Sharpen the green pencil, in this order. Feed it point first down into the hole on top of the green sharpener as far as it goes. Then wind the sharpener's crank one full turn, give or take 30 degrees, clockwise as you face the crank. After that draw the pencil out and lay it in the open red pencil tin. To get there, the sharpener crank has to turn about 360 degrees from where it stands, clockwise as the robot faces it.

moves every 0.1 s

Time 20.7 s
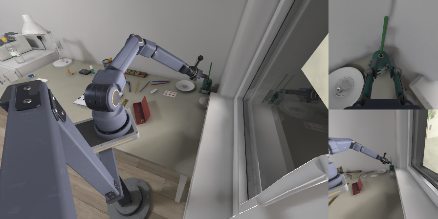C546 R570627457573550546560485421026e468559412

R507497511514508503500
R511498513511506502500
R516499512
R514501508
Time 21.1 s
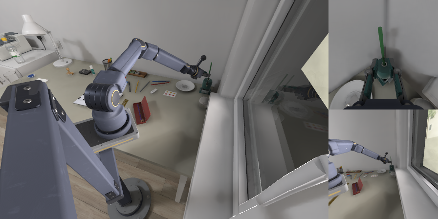C546 R575626463576545547553500415026e471563412

R507501503500500500500
R501500501
hold
R500500500500500500474
hold
R500500500
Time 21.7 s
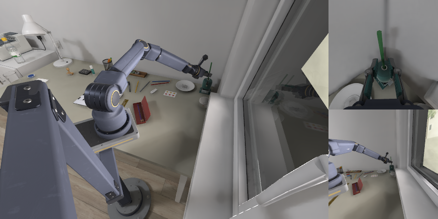C546 R576626464576545547553500415026e473564411

hold
hold
hold
hold
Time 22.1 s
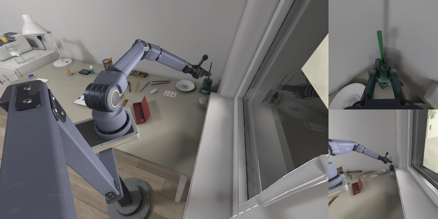C546 R576626464576545547553500415008e473564411

hold
hold
hold
hold
hold
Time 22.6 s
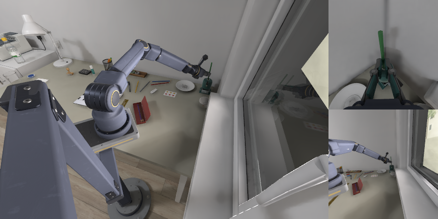C546 R576626464576545547553500415006e473564411

R500494500
R500486500
R500480500
R498477499
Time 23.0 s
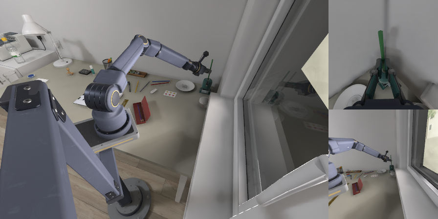C546 R576619464576545547553500415006e473559411

R490474495501500501500
R480475490503500504500
R469483484508501512500
R460493479514503520500e499443478
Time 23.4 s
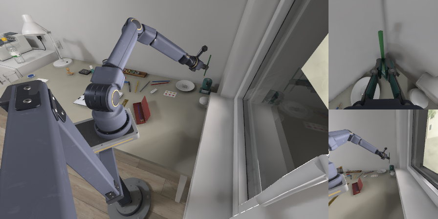C546 R565610458570550551551515415006e468543408

R454500478516504525500
R453504479515504527500
R454506479513505528500
R454506478512507528500
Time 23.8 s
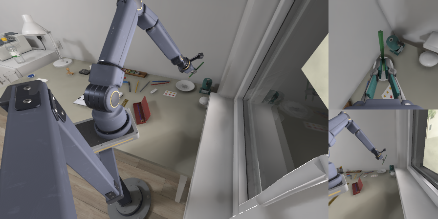C546 R545612448552562558531550419006e472521394

R453507478510508528500
R453509478507509528500
R454510477505510527500
R454510477503511527500
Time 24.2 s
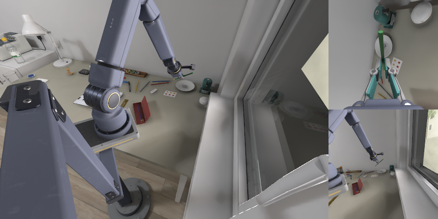C546 R524615437533573559495564423006e477509381

R454511478501512526500
R455512478500513525500
R455513477498514525500
R454514478496514524500
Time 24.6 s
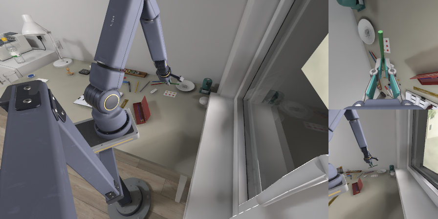C546 R504620427516583553457554428006e481505372

R454515479494515522500
R455516479493517520500
R455517479492518518500
R454518480490518517500
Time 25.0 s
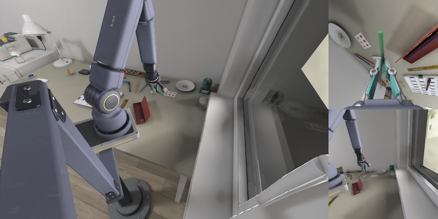C546 R484627418503591541427530439006e480504371

R456519481489518515500
R457521481489518512500
R459523480489518510500
R463524479489518508500
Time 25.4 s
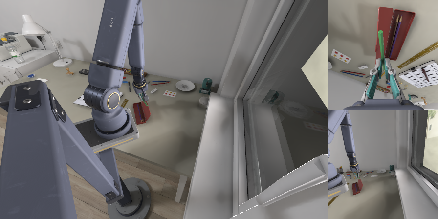C546 R466637409496597525409507459006e474508381

R473523479491515505500
R484520482494510503500
R493511489497505502500
R498503496
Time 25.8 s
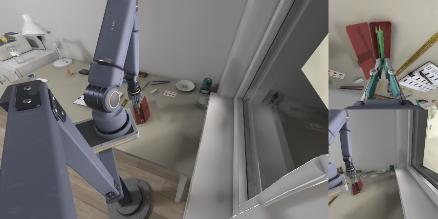C546 R459644403495598518404500472006e470514389

hold
hold
R500512502505500501500
R499523503511500503500
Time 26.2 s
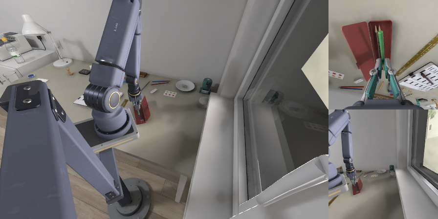C546 R459648403493597524404500471006e472516391

R498521502511500503500e532534515
R499515501508500503500e525527510
R500513499506500502500e518523507
R500511499506500501500
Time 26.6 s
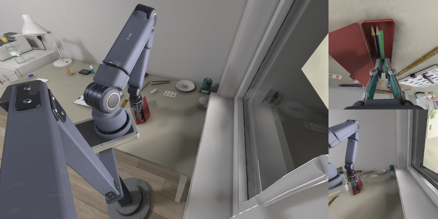C546 R459655404490593535404500472006e484530396

R500511499505500501500
R501510499505500502500
R501506499
hold
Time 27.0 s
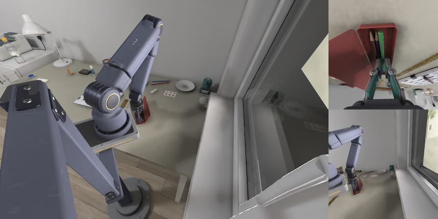C546 R459658403488591541404500472006e489538398

R500500500
hold
R500500500500500500510
R500500500500500500507
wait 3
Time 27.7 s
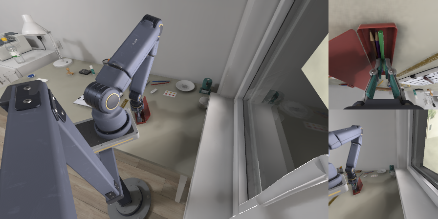C546 R459658403488591541404500472008e489538398

hold
R500497501499500499500
R499485503494500498500
R498471505488500497516
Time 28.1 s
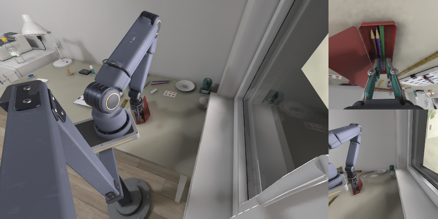C546 R459655404489592537404500472014e485532397

R495462509487500496500
R491457513488500496540
R488454516489500497540
R488456516491500498540
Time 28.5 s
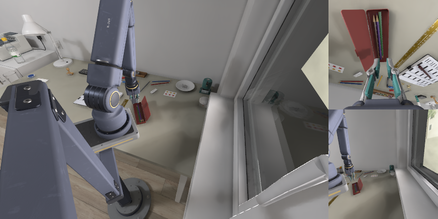C546 R456636409495598519404501471021e464508384

R492473510495500499540
R497492503499500500540
R500500501500500500540
R500500500500500500540
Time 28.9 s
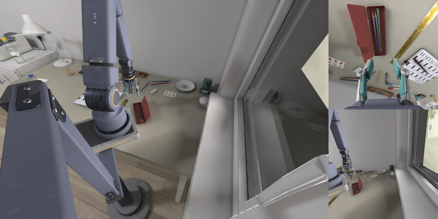C546 R454630411495599515404500471055e457503378

R500500500500500500540
hold
hold
hold
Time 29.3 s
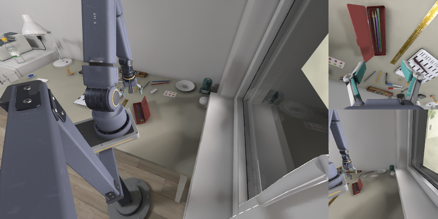C546 R454630411495599515404500471090e457503378

hold
hold
hold
hold
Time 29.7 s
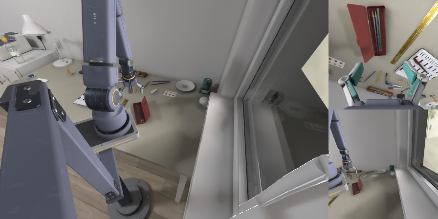C546 R454630411495599515404500471095e457503378

hold
hold
hold
hold
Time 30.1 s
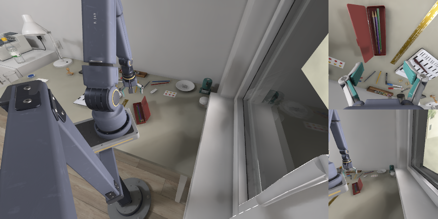C546 R454630411495599515404500471095e457503378

done
